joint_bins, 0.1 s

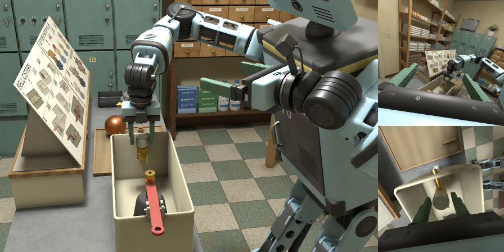R joints 123 37 -119 100 -79 71 157, 486 -201 183, -1 0 -100, -99 16 1, 48. L joints 59 86 -14 130 -44 31 -24, 397 228 535, 51 -86 -7, -86 -51 4, 110. Torso joints 480. Base. Camera 685 921 798, -27 -86 -44, -96 28 3

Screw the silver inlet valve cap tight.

126 129 132 128 126 131 82 112 128 128 128 128 129 128 128 255 128 128 128 128
